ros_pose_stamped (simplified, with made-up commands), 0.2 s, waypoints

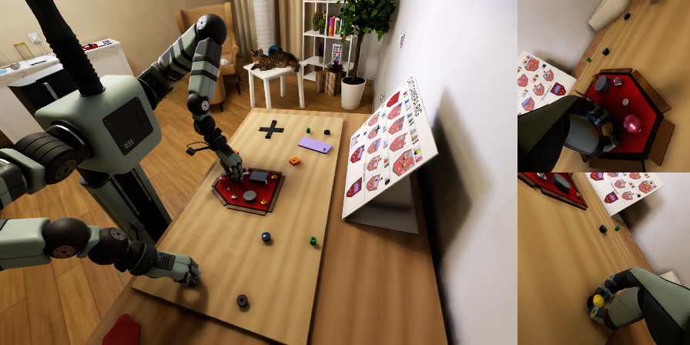R 425 -292 29, 0 0 -100, 94 34 0, 16, tips 13 26 104, 19 55 105, 5 54 104, -8 36 47. L 398 66 29, 2 -2 -100, -94 34 -3, 16, tips 12 -25 104, 20 -53 105, 5 -53 104, -9 -36 47. Base. Camera 743 -468 590, -31 68 -66, 94 32 -11
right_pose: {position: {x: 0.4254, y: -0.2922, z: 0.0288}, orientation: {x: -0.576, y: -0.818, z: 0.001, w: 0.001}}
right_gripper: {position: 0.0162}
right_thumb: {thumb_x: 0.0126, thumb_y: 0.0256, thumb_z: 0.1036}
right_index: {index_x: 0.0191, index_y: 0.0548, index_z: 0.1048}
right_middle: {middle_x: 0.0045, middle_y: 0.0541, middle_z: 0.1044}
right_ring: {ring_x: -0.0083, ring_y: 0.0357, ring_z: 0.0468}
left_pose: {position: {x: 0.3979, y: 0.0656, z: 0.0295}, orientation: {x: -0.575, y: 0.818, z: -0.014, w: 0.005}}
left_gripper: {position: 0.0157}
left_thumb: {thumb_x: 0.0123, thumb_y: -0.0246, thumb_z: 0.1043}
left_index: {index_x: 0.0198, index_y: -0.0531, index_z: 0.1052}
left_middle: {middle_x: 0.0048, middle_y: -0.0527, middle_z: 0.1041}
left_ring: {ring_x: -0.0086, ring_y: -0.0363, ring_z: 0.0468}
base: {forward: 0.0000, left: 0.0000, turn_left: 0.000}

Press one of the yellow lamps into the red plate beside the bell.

right_pose: {position: {x: 0.4266, y: -0.2918, z: 0.0283}, orientation: {x: -0.576, y: -0.818, z: 0.002, w: 0.002}}
right_gripper: {position: 0.0020}
right_thumb: {thumb_x: 0.0141, thumb_y: 0.0467, thumb_z: 0.0956}
right_index: {index_x: 0.0176, index_y: 0.0424, index_z: 0.1007}
right_middle: {middle_x: 0.0045, middle_y: 0.0443, middle_z: 0.1004}
right_ring: {ring_x: -0.0082, ring_y: 0.0348, ring_z: 0.0476}
left_pose: {position: {x: 0.3980, y: 0.0661, z: 0.0298}, orientation: {x: -0.576, y: 0.818, z: -0.010, w: 0.002}}
left_gripper: {position: 0.0016}
left_thumb: {thumb_x: 0.0122, thumb_y: -0.0246, thumb_z: 0.1033}
left_index: {index_x: 0.0198, index_y: -0.0539, index_z: 0.1051}
left_middle: {middle_x: 0.0040, middle_y: -0.0526, middle_z: 0.1040}
left_ring: {ring_x: -0.0085, ring_y: -0.0354, ring_z: 0.0478}
base: {forward: -0.0002, left: 0.0001, turn_left: 0.000}
